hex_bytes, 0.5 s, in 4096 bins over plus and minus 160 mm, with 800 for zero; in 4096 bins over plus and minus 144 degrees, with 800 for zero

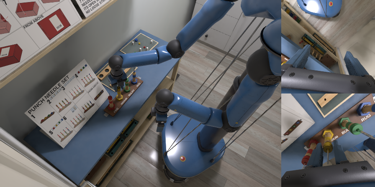R -103 1010 703, 0 100 0, 87 0 49, 31. L 121 960 466, 0 100 0, -1 0 -100, 94. Base. Camera 1143, 2 84 55, 100 -3 0

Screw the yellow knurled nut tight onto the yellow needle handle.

8047FC7FE8008014C9ABE800800800800800800000800800800
